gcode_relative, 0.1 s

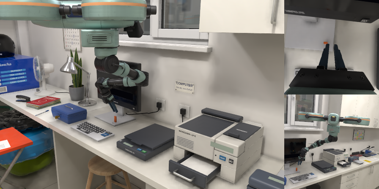R 59 414 115, 34 32 -89, 67 -74 0, 16. Camera 205 -1250 685, 2 96 -26, 100 -2 0

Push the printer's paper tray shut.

G91 G1 X19.0 Y-13.4 Z6.2 A-0.4 B0.5 C0.1 S0.0
